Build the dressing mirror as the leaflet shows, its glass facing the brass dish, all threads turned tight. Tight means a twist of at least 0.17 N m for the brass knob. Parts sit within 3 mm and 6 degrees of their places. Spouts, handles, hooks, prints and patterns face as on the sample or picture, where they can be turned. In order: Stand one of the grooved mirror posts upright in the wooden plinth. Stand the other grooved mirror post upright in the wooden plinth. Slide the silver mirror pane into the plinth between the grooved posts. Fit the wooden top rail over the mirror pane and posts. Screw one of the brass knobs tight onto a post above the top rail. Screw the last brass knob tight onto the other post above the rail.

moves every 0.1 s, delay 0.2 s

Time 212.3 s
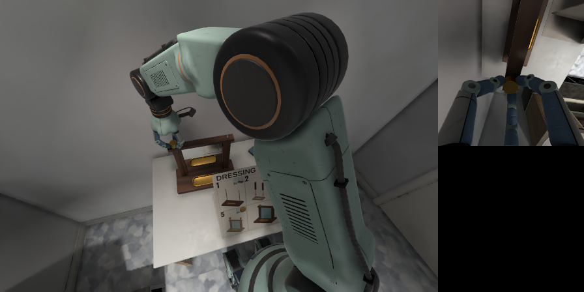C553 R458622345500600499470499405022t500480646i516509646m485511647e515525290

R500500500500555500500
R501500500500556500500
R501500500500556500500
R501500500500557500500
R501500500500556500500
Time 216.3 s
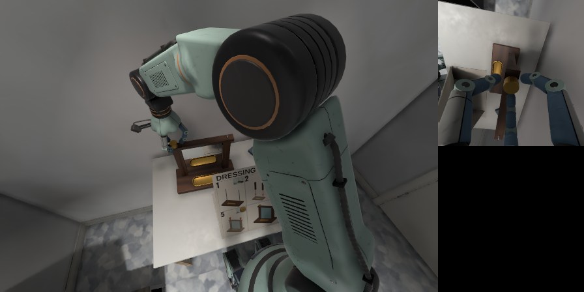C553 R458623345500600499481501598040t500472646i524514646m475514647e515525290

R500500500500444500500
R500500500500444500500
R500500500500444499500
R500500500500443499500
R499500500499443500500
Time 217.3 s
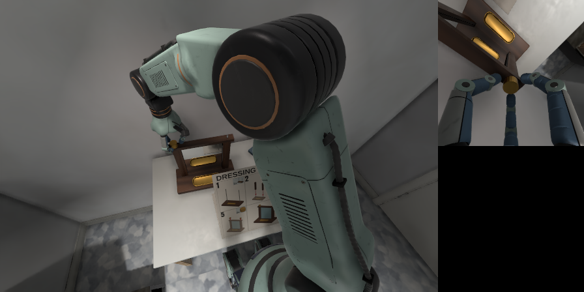C553 R458623345500600499424499435040t500472646i524514646m475514647e515525291

R500500500500444500500
R500500500500443500500
R500500500500444500500t500510500i491496500m510494499
R500500500500443500500t500512500i490495500m511494499
R500500500500465500500t500511500i490495500m510494500
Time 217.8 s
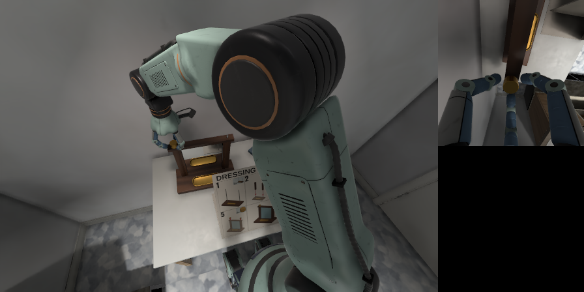C553 R458623345500600499508499400040t500472646i524513646m476514647e515525291

R500500500500508500500t500502499i497498499m503498499
R500500500500543500500t500507495i491494494m510495494
R500501500500555500500t500513493i484491490m516490490
R500500500501556500500t500514493i482491490m517490490
R500500500501556500500
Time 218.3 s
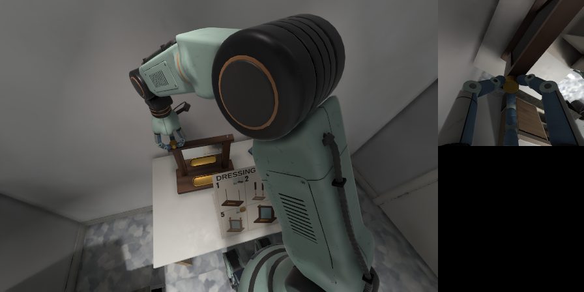C553 R458623345500600499497499400022t500481646i517509646m484509646e515525291

R500500500500556500500
R500499500500557500500i482492491m516490491
R500499499500556500500
R500500499500556500500
R500500500500556500500
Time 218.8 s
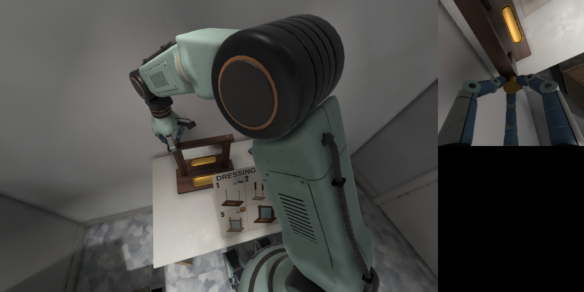C553 R458623345501600499418500443021t500481646i517509646m484509646e515525291

R500499499500556500500
R500500499500556500500
R500500499500556500500
R500499499500555500500
R499500500501556500500
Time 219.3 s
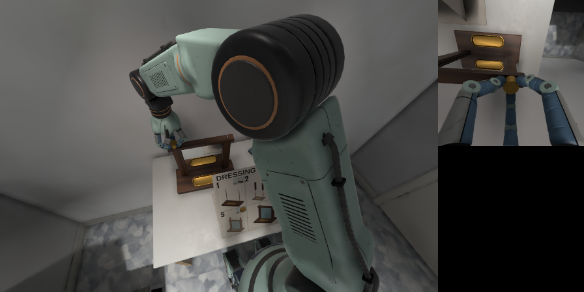C553 R458623345501600499410501543021t500482646i516509646m484509646e515525291

R499500500501556500500
R500500499500555501500
R499500500500555501500
R499500500500556500500
R499500500500556500500
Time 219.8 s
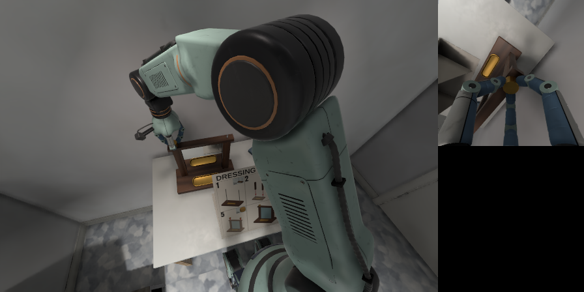C553 R458623345500600499491501600021t500482646i516509646m484509646e515525291

R499500500500556500500
R499500500500556500500
R499500500501557500500
R500500500501556500500
R500500500500555500500
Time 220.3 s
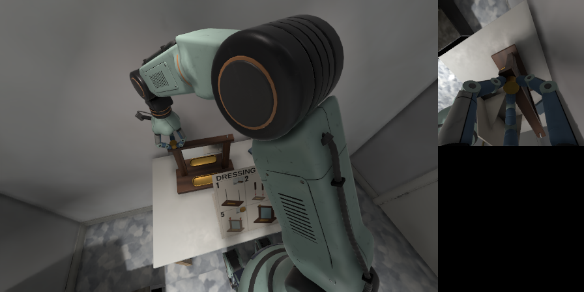C553 R458623345501600499582500557021t500482646i516509646m484509646e515525291

R500500500500556500500i483493491m517490490
R500500500500556500500
R500500500501546500500
R500500500500524500500
R500500500500507500500
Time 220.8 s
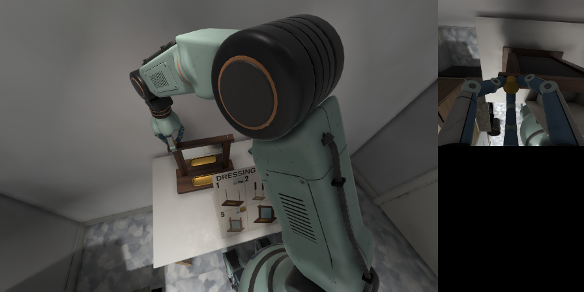C553 R458623345501600499592499460021t500482646i517509646m484509646e515525291

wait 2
Rt500507497i490496495m509494495
Rt500501500i499500500m501499500
Rt500498500i502501500m498501500
R500500500t500496500i503502500m497502500
Rt500493500i506503500m494504500
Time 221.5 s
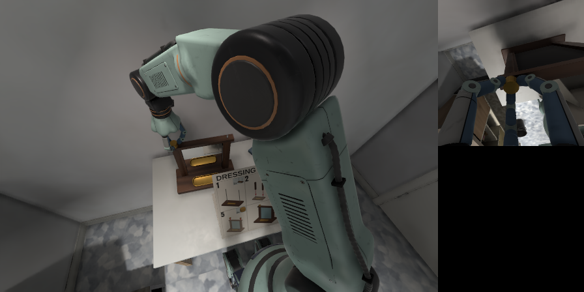C553 R458623345501600499586499449024t500480646i518510646m483510646e515525291

Rt500493500i506504500m494504500
Ri504503500
hold
hold
hold
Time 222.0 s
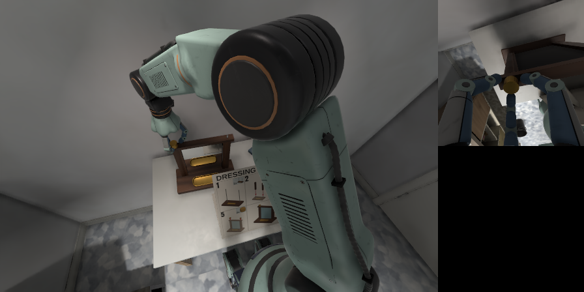C553 R458623345501600499586499449040t500472646i524514646m476514646e515525291

R500500500500477500500
R500500500500454500500
R500500500500445500500
R500500500500444500500
R500500500500444500500
R500500500499443500500
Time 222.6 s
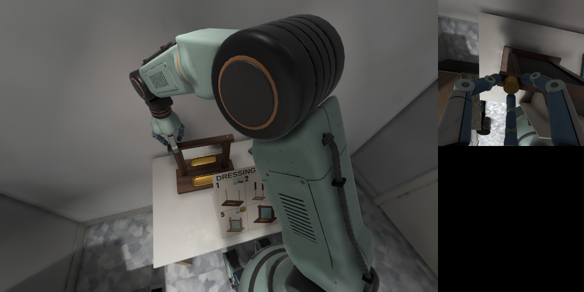C553 R458623345501600499599499510040t500472646i524514646m476514646e515525291

R500500500499444500500
R500500500500444500500
R500500500500445500500
R500500500500443500500
R500500500500443500500
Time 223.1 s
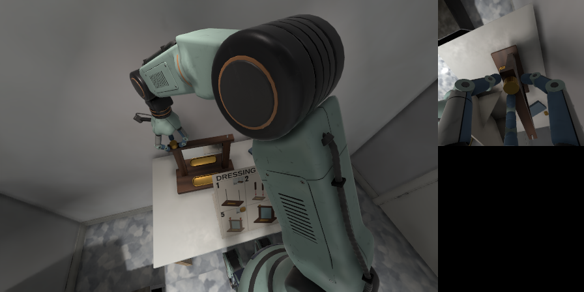C553 R458623345501600499541501591040t500472646i524514646m476514646e515525291

R500500500500444500500
R500500500500445500500
R500500500500445500500
R500500500500444499500
R500500500500444499500
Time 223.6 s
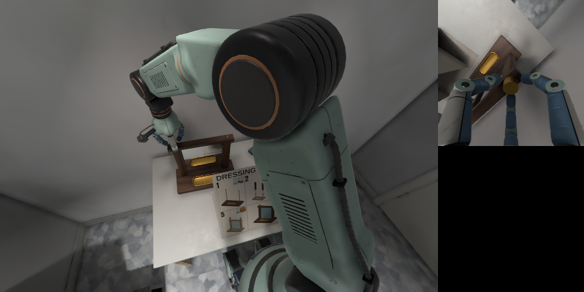C553 R458623345500600499441501581040t500472646i524514646m476514646e515525291

R500500500499444500500
R500500500499444500500
R500500500500444500500
R500500500500444500500
R500500500500444500500
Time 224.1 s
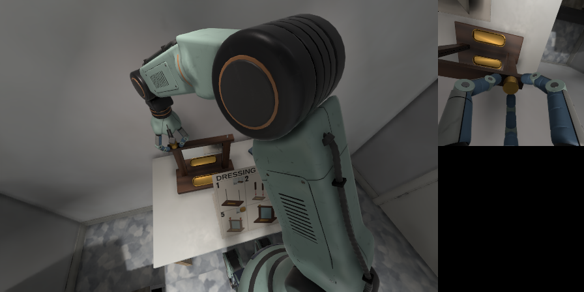C553 R458623345500600499401500489040t500472646i524514646m476514646e515525291

R500500500500444500500
R500500500500444500500
R500500500500444500500t500504501i496497501m504497501
R500500500500444500500t500511501i491494501m509494501
R500500500500452500500t500511500i490494500m510494500
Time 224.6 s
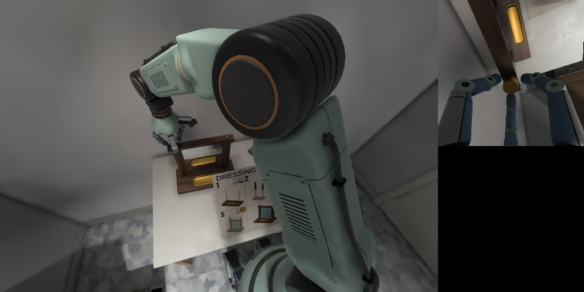C553 R458623345500600499460499408040t500472646i524514646m476514646e515525291

R500500500500490500500t500502499i496498499m504498499
R500500500500532500500t500506496i492496495m508496495
R500500500500552500500t500512494i486492491m514492491
R500500500501555500500t500515493i482490490m517488489
R500500500501555500500i483491491
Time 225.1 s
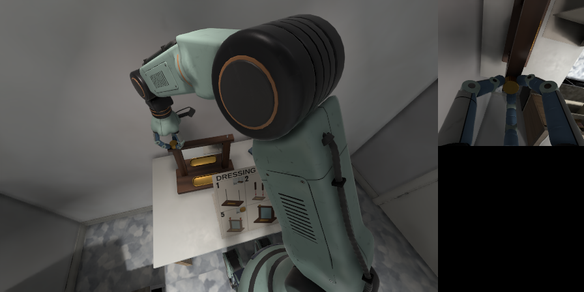C553 R458623345500600499475499403023t500480646i517509646m484510646e515525291

R500499500500552500500t500513494m515488491
R500499500499533500500i484492491
R500500500500512500500m515487491
hold
R500499500
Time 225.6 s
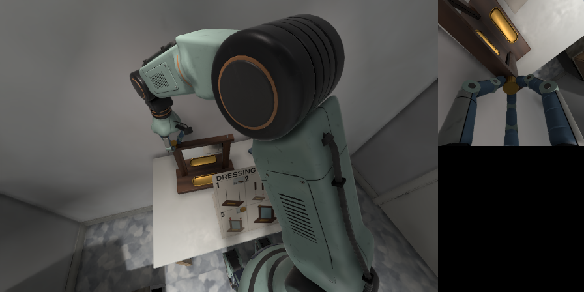C553 R458623345501600499413500451021t500481646i516508645m485510646e515525291

hold
hold
R500500500500523500500
R500500500500546500500m514487490
R500500500500554500500
R500500500500555500500
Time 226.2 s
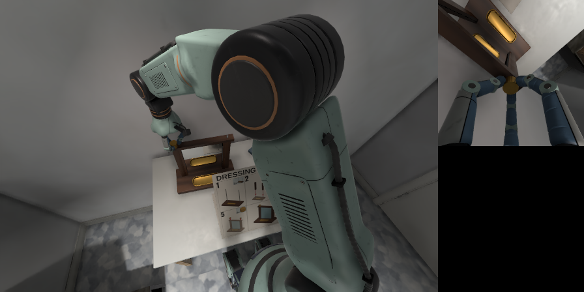C553 R458623345501600499404500473021t500481646i516508645m485510646e515525291

R500500500500556500500
R500500500500554501500i483494492m513485491
R500500499500534501500
Ri481497492m512483491
R500500499500502500500
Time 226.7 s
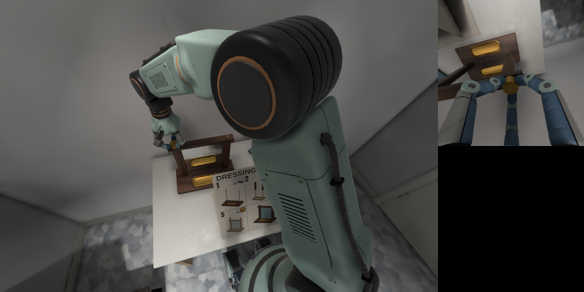C553 R458623345500600499425501566021t500481646i518506645m485510645e515525291

hold
R499500499500502500500i480498491
R499500499500513500500
R500500499500526500500
R500500500500532500500i479499491m513484490
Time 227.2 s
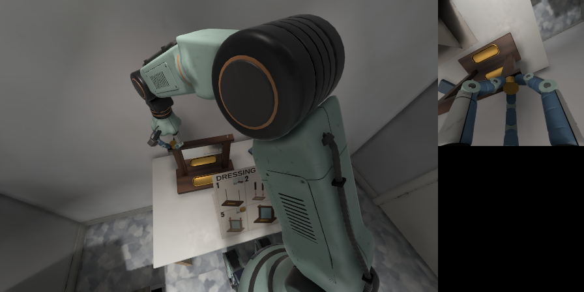C553 R458623345500600499428501570021t500481646i518506646m484509646e515525291

R499500500500530500500
R499500500500519500500
Ri478502491m512482490
R501500500500502500500
Ri480504492
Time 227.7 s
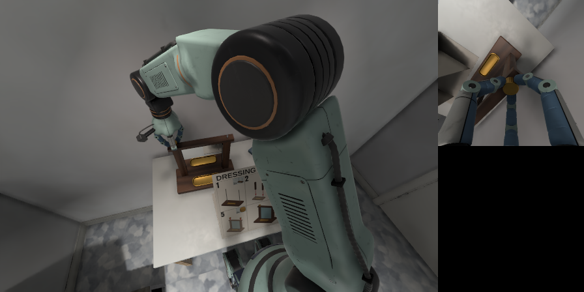C553 R458623345500600499465501593021t500482646i517504645m484511646e515525291

hold
R501500500500503500500i479505491m513480489
R501500501500514500500
R501500500500525500500i482500492m513480489
R501500499500531500500i485496492
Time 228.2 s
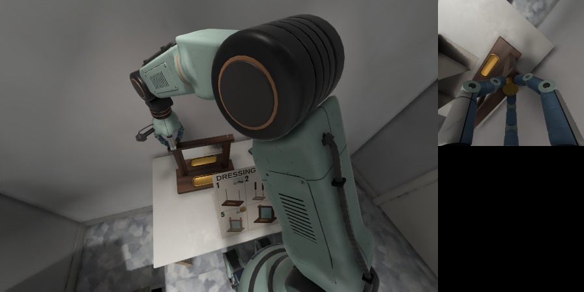C553 R457623345500600499469501595021t500481646i513511645m484510646e515525291

R500500499500531500500t500514493i490491494m511480489
R499500499500520500500t500515493i492489495m510481490
R498500499500508500500i488488493m512489492
hold
Ri486486491m513501496
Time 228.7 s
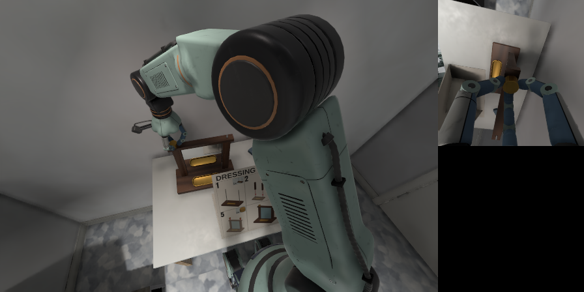C553 R458623345501600499511501599021t500481646i513514645m483499643e515525291

Rt500510495i489490494m509499497
Rt500503499i496496499m503500499
Rt500499500i501500500m499500499
Rt500497500i503501500m498501500
Rt500495500i505502500m497502500
Rt500492500i508501500m494508501
Rt500494500i507499501m492510502
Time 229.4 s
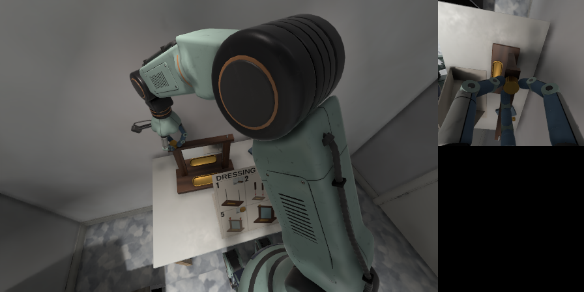C553 R458623345501600499513501599028t500478646i516516646m479499644e515525291

Ri506498501m497513503
Rm500508502
Rt500500501
Rm501501500
hold
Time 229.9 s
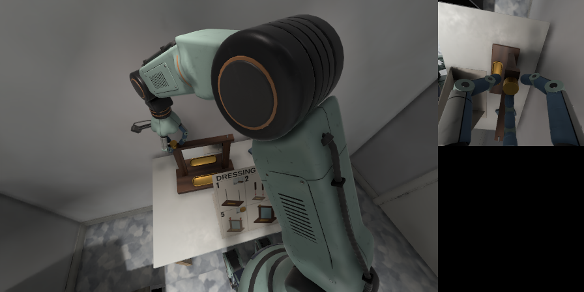C553 R458623345500600499513501599040t500472646i523514647m475513647e515525291

hold
R500500500500480500500
R501500500500459500500
R501500500500450500500
R500499500500450500500
R500499500500450500500
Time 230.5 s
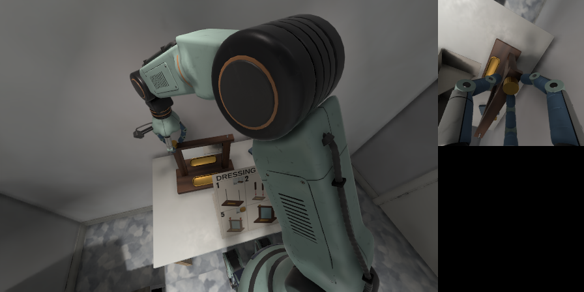C553 R458623345500600499465501594040t500472647i524514647m475514647e515525291

R500500500500450500500
R500500500500450499500
R500500500500449499500
R500500500499450500500
R500500500499451500500
